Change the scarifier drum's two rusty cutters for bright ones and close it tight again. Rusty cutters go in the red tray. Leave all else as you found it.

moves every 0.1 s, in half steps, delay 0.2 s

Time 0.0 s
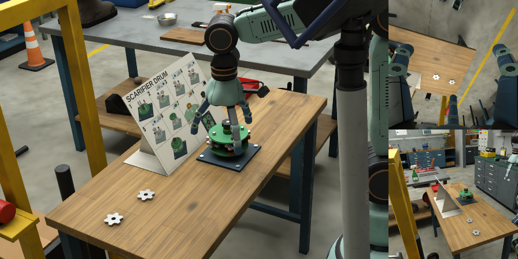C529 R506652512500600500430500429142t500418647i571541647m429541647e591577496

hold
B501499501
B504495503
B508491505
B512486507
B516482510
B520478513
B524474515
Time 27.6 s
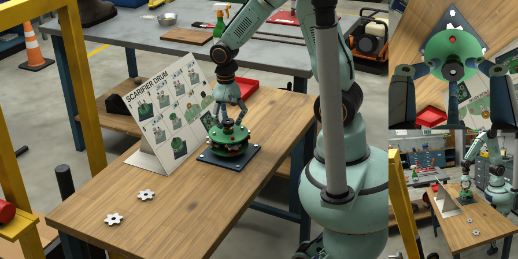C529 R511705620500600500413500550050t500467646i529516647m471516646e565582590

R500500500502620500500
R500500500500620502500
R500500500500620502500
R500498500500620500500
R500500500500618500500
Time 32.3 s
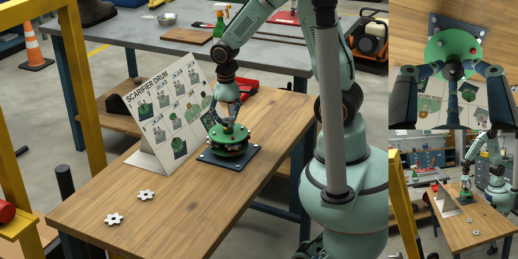C529 R511705620500600500443500418036t500474645i523512646m477512646e565582590

R498500500500382500500
R498500500500380500500
R498500500500380500500
R498500500500388500500
R498500500500430500500
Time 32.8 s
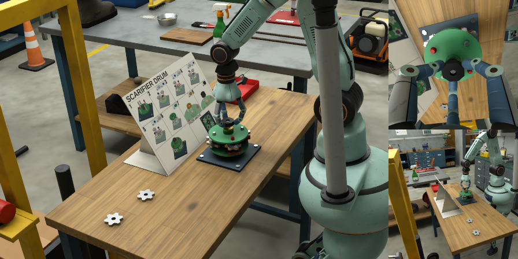C529 R511705620500600500549500413036t500474645i523512646m478513646e565582590

R500500500500474500500
hold
hold
Rt500510496i485493493m516493493
Rt500503499i495498498m505498498
Rt500499500i501500500m499500500
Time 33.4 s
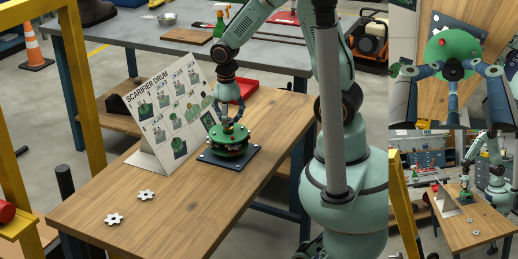C529 R511705620500600500573500432037t500474645i524513646m477513646e565582590

Rt500497500i502501500m497501500
Rt500496500i503502500m496502500
hold
Ri502501500
Rt500498500i502501500m498501500
R500500500500508500500i502501500m498501500
R500500500500548500500t500498501
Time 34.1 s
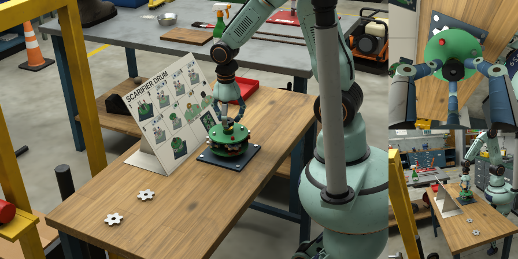C529 R511705620500600500573500432046t500470646i527515646m473515646e565582590

R500500500500594500500t500498501i501501500
R500500500500616500500
R500500500500618500500m500501500
R500500500502616500500
R498500500502618500500
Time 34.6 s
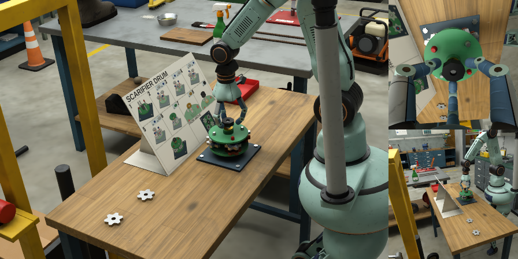C529 R511705620500600500513500401050t500467646i529516646m471516646e565582590

R498500500500618500500
R500500500500618500500
R500500500500618500500
R500500500500618500500
R500500500500620500500
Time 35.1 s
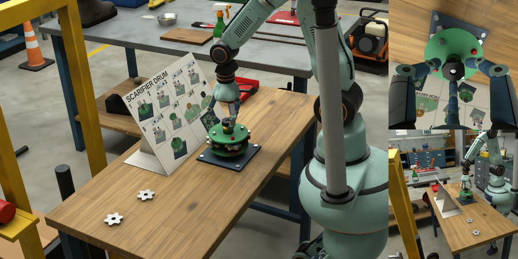C529 R511705620500600501417501444050t500467647i529516646m471517646e565582590

R500500500500620500500
R500500500500618500500
R500500500500618500500
R500500500500620500500
R500500500502618500500
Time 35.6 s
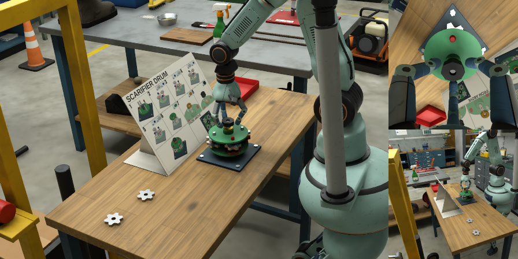C529 R511705620500600500413500550050t500467647i529516646m471517646e565582590

R500500500502620500500
R500500500500620502500
R500500500500618502500
R502500500500620500500
R500500500500618500500
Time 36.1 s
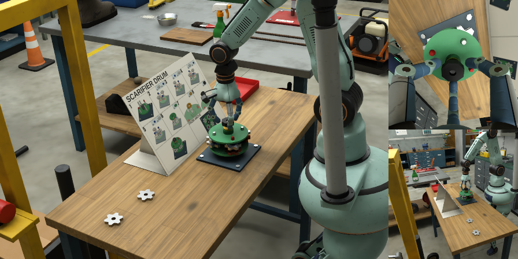C529 R511705620500600500507500600050t500467647i529516646m471517646e565582590

R500500500502618500500
R500500500502620500500
R500500500500618500500
R500500500500618500500
R500500500500610500500
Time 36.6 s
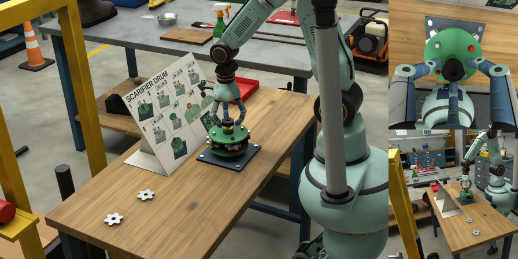C529 R511705620500600500593500537050t500467647i529516646m471517646e565582590

R500500498500570500500
R500500500500526500500
R500500500
hold
Rt500506500i495498500m504497500
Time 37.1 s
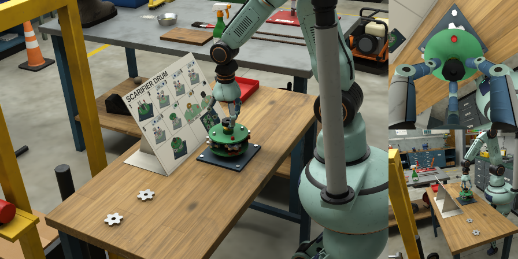C529 R511705620500600500597500474050t500467647i529516646m471517646e565582590

Rt500501500i498500500m501499500
Rt500507498i492496498m508495498
Rt500505500i496498500m503498500
Rt500504501m503498501
Rt500498501i501500501m499501501
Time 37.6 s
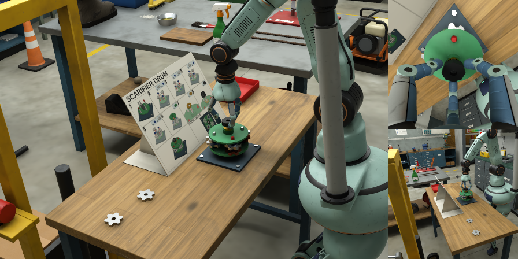C529 R511705620500600500597500474041t500471646i524514646m475514646e565582590

Rt500504498i493496497m508496497
Rt500511495i485491493m516491493
Rt500515493i481489490m520488490
Rt500514494i482489491m519489491
R500500500502492500500
R500498500500450500500t500513495
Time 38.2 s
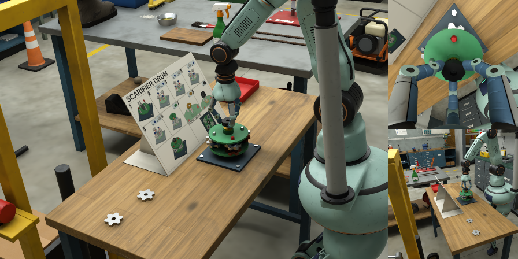C529 R511705620500600500597500475036t500474645i522513645m476513646e565582590

R500498500500406500500
R500498500500386500500
R500498500500380500500
R500498500500382500500
R500498500500382500500
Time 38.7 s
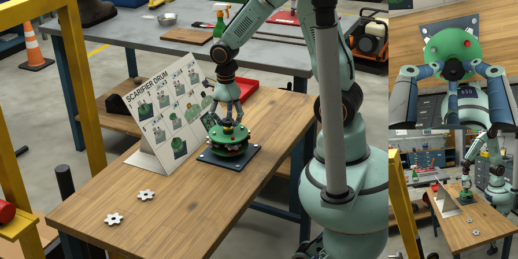C529 R511705620500600501590500543036t500474645i522513645m476513646e565582590

R498496500498382500500
R498496500498382500500
R500496500500380500500i483489492m519491491
R500496500500380500500
R500496500500380500500
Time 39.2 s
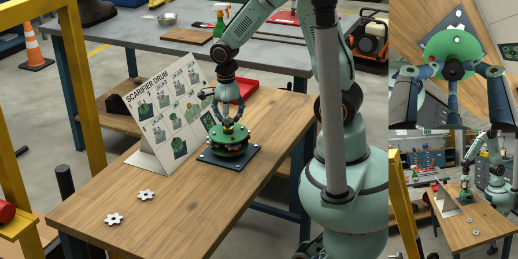C529 R511705620500600500491500600036t500474646i522513645m476513646e565582590

R500496500500380500500
R500496500500382500500
R500496500500382498500
R500496500500380498500
R500496500498382500500
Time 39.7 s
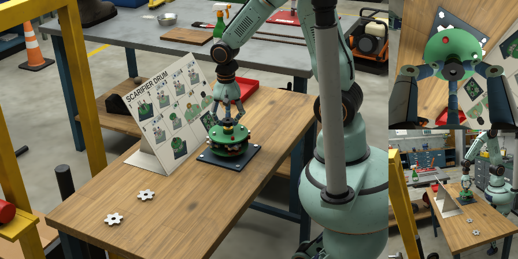C529 R511705620500600501406500535036t500474646i522513645m476513646e566582590

R500494500498382500500
R500494500500380500500
R500496500500382500500
R500494500500382500500
R500496500500382500500
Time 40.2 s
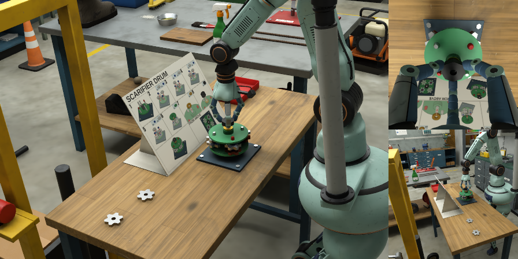C529 R511704620500600500427500431036t500474646i523513646m477513645e566582590

R500500500500380500500
R500500500500380500500
R500500500500382500500
R500498500500382500500
R500498500500390500500
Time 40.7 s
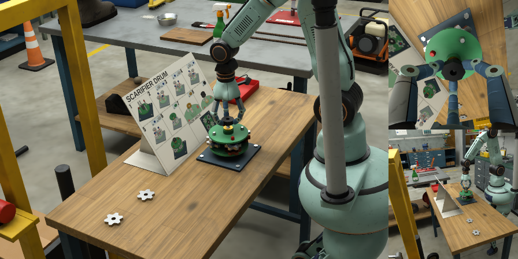C529 R511704620500600500518500402036t500474646i523513646m477513645e566581589

R500500500500430500500
R500500500
R500500500500496500500
hold
hold
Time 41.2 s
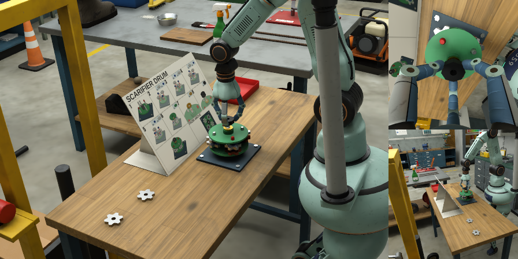C529 R511704620500600500574500433036t500474646i523513646m477513645e566581589

R500486500
R500470498
R499458492
R495458482
R488486461
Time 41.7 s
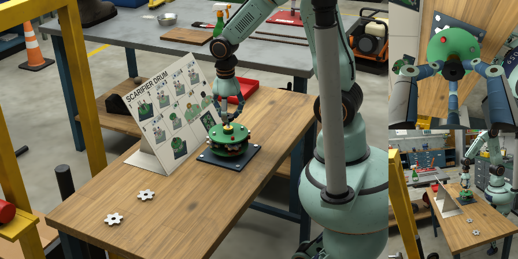C529 R511700619500600500574500432036t500474646i523513646m477513645e568581588

R485524440
R479548424i481491491m517491492
R478558418
R479564414
R479564414
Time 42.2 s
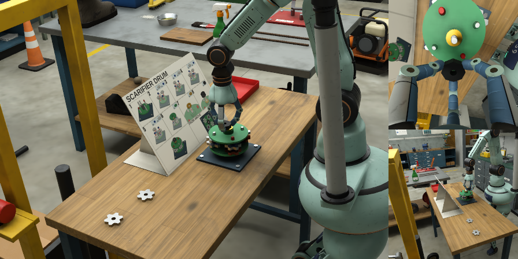C529 R506704603500600501574500432036t500474646i523513646m477513645e566581586

R480560420
R481558430
R486562445
R490566463
R497562480
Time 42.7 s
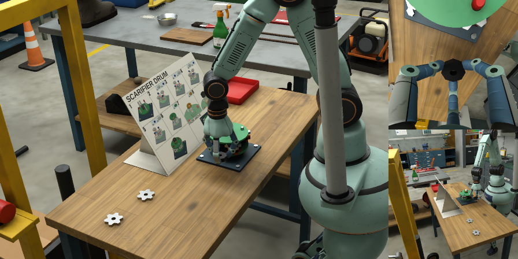C529 R502719584500600501574500433036t500474646i523513646m477513645e554585584

R499552492
R500538500
R500526502500500500500
hold
R500502500
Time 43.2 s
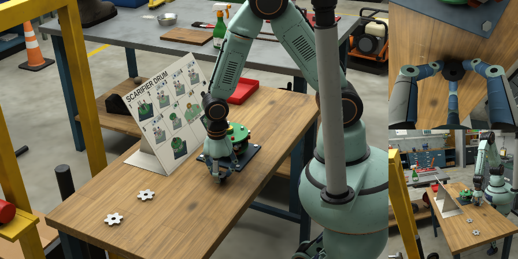C529 R501733580500600500574500432036t500474646i523513646m477513645e540592583

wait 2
Rt500510496i486492494m513493495
Rt500503499i495497499m505498499
Rt500499500i501500500m499500500
Rt500497500i503502500m497502500
R500502500t500496500i504502500m496502500
hold
Rt500497500i503502500
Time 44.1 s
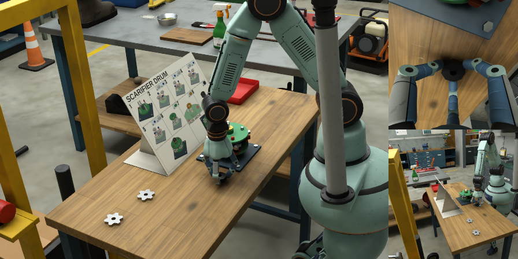C529 R501734580500600500574500432042t500471646i525514646m474515646e539593583

Rt500497500m499501500
R500496500i502501500m499501500
R500482500t500498501
R500462502i501501501m499501501
R501440510500504500500
R506426523500508500500
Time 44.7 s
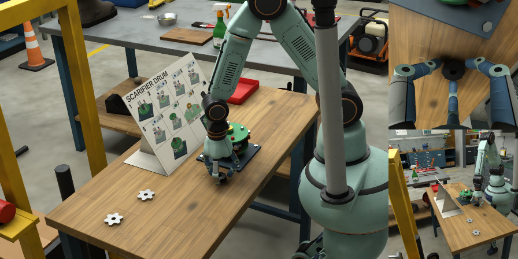C529 R501731580500600500574500432050t500467646i529516646m472516646e542591583

R512428543500514500500
R515434562500520500500
R519442576500526500500
R521442588500530498500
R524442591502530498500
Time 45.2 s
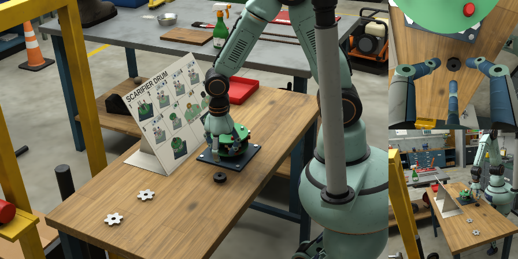C529 R504713591499600500564500424051t500466647i529517647m471517647e560583586

R523444590502530498500
R521454584502528500500
R519474572502524500500
R511512549502516498500
R506548523
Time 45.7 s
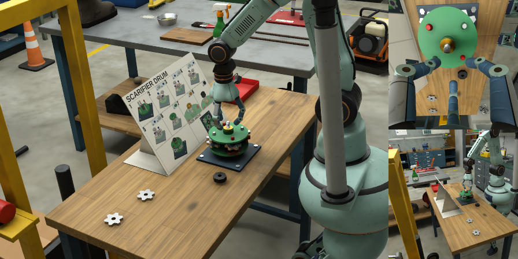C529 R509700613499600500543500410051t500466647i529517647m471517647e569580587

R501560510
R500554502
R502538500
R500524500
R500512500
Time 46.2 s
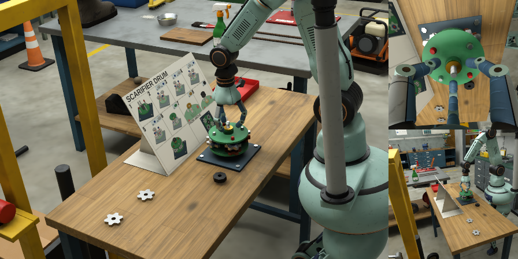C529 R511709620501600500537500407051t500466647i529517647m471517647e562583592

hold
hold
Rt500506500i494497500m506497500
Rt500512500i489494500m511493500
Rt500505499i497498499m503498499
Rt500508497i490494496m510494496
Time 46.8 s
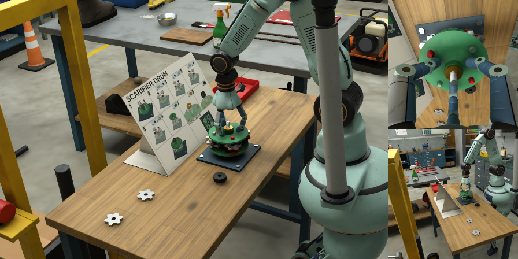C529 R511713620500600500537500407050t500467647i528517647m472517647e560584593

Rt500504500i496497500m504498500
Rt500508498i489494496m511494496
Rt500514495i482490492m519489491
R500502500t500519491i476486486m524486486
Rt500518491
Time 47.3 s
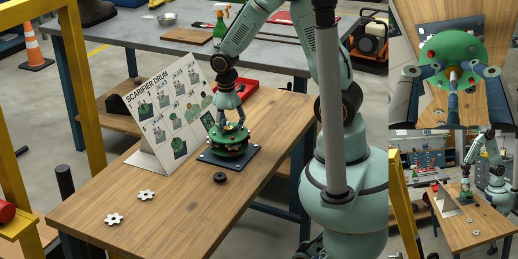C529 R511713620500600500537500407029t500478646i519511646m480511646e560584593

Rm523487486
Ri477487486
R500494500500502500500i476486486m524487486
R500488500t500518491i475486485m525487485
R500482500t500520490i474485483m527486483
R500478500t500521489i473484482m527486482
R500482500
R500486500
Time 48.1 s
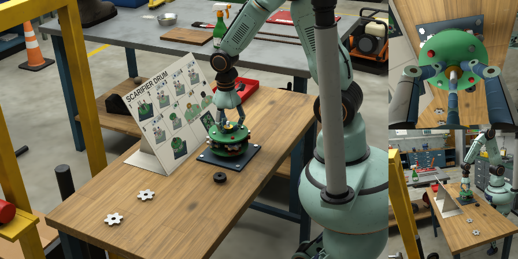C529 R511711620501600500536500407028t500478645i519511646m481511646e561583592

hold
hold
hold
R500480500
R500464500
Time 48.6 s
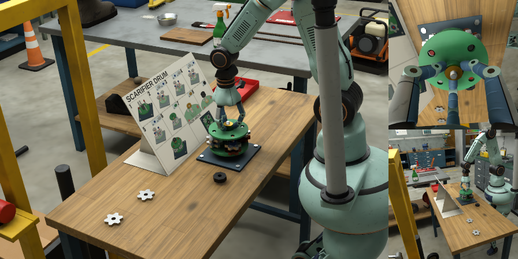C529 R511709620500600500536500407028t500478645i519511646m481511646e562583591

R500456500
R500454500
R502448502
R505448507500502500500
R518462528500508500500
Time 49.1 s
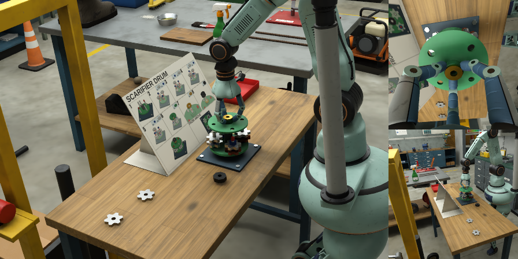C529 R511700620500600500536500407028t500479645i519511646m481511646e569580588

R532480550500514500500i472484481m528486482
R543504568500520500500
R548520580500524500500
R553528585500526500500
R553528585502526500500
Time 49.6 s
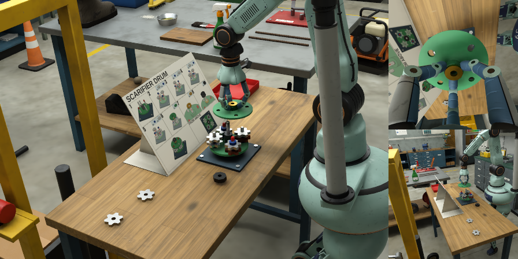C529 R517695630500600500527500404027t500479645i519511646m481511645e572580588

R555536585502526498500
R550544579502524500500
R542560566502520500500
R532576554502516500500
R521588533502510498500
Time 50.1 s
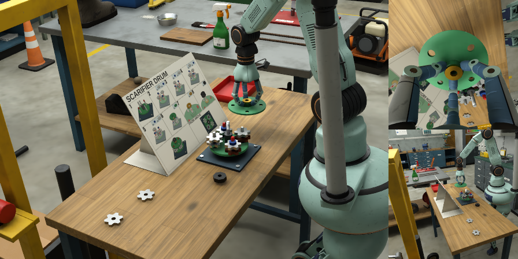C529 R532707654499600500502500400027t500479645i519511646m481511645e565585604

R510590515
R505576503502502500500
R502554500
R500534498
R500520498
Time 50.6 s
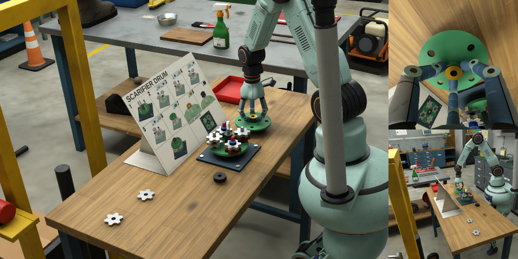C529 R536729661500600500495500400027t500479645i519511646m481511645e557595619

hold
R500498498
R500496498i471485481m528487483
hold
hold
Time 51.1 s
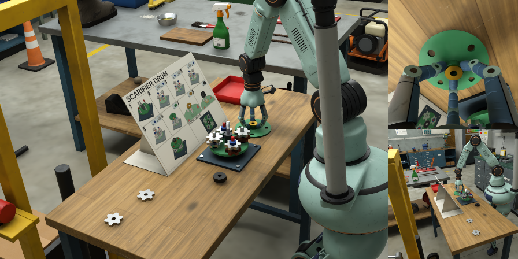C529 R536734661500600500495500400027t500479645i519511646m481511645e556596621

hold
R500500500t500511495i484492492m515493493
Rt500499500i499500500m501500500
Rt500498500i502501500m498501500
Rt500496500i503502500m497502500
Rt500489500i509505500m491505500
Rt500488501i510506500m489506500
Rt500492501i508504501m492505501
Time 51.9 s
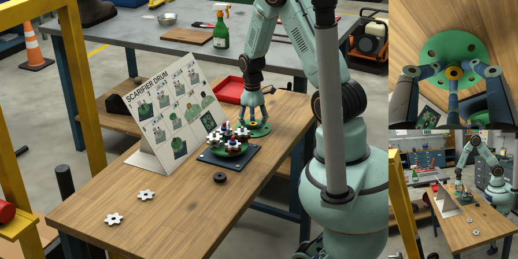C529 R536734661500600500495500400034t500475646i522513646m479513646e556597621

Ri503502500m496502500
hold
hold
R500490500
R500474500t500499500
